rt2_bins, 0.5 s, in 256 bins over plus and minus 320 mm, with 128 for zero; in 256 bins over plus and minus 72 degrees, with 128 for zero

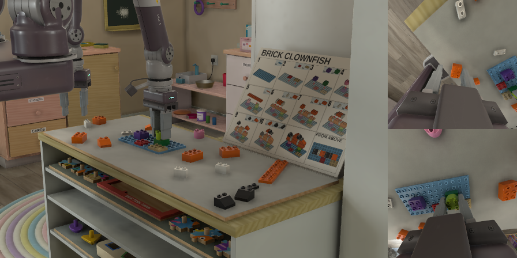R 447 -49 50, 0 0 -100, 5 -100 0, 30. L 310 196 91, 0 0 -100, 71 -70 0, 46. Base. Camera -455 -1345 472, 60 76 -25, 79 -62 -1

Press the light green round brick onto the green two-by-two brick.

0 128 128 131 128 128 128 129 128 128 128 128 128 128 129 128 128 128
